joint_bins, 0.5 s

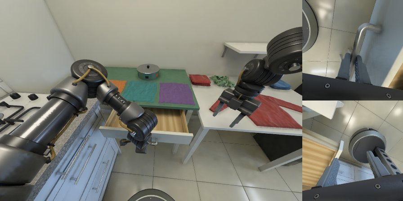R joints 137 51 -124 125 -72 34 36, 404 -323 971, -10 14 -98, -82 -57 0, 61. L joints 99 -5 -117 124 -71 -23 122, 405 33 759, 31 -3 -95, 94 -10 32, 12. Torso joints 615. Base. Head -1 41. Camera 136 -2 1319, 75 -2 -66, -2 -100 0

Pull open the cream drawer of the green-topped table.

128 128 128 128 128 128 128 142 128 127 129 135 127 129 135 18 128 128 128 128 128 128
